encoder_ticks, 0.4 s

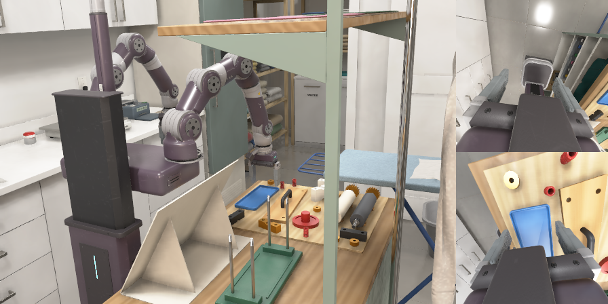R joints 17 40 23 98 3 16 -19, 438 -303 58, 6 0 -100, -1 -100 0, 94. L joints -8 28 11 106 0 35 8, 444 134 178, 0 0 -100, 0 -100 0, 94. Torso joints 760. Base. Camera -1117 -1024 693, 83 47 -28, 48 -88 -5
2245,2502,2311,3160,2082,2232,1828,94,1957,2367,2176,3250,2048,2446,2139,94,760,0,0,2048

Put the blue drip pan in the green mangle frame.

2245,2506,2313,3158,2083,2226,1827,94,1957,2368,2176,3250,2048,2446,2139,94,760,0,0,2048
